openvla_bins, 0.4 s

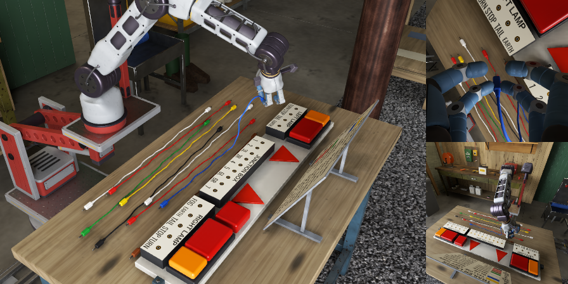R 185 -151 1490, 7 43 90, 37 83 -43, 20, tips 18 -18 131, 18 18 131, -18 11 144, -18 -11 144. Base. Camera 1807, 1 -80 -60

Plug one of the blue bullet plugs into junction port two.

119 170 93 70 143 198 39 128 128 128 128 128 128 128 128 128 128 128 128 128 128 128
